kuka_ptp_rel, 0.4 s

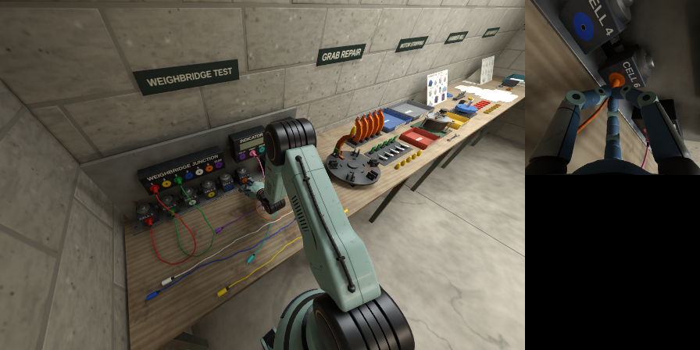R joints 14 51 117 -14 -60 63, 617 -102 896, 92 -1 -40, 19 -87 45, 2, tips 0 -9 146, 5 3 144, -10 7 147. Torso joints 310. Base. Camera 39 167 1567, 62 -38 -69, -52 -85 0

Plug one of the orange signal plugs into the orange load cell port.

PTP_REL {A1 0.30, A2 8.34, A3 -3.38, A4 0.36, A5 -17.92, A6 -1.66}
GRIP(0.0)
SET_thumb({thumb_x 0.0, thumb_y 0.5, thumb_z -1.0})
SET_index({index_x -1.2, index_y -0.8, index_z -0.5})
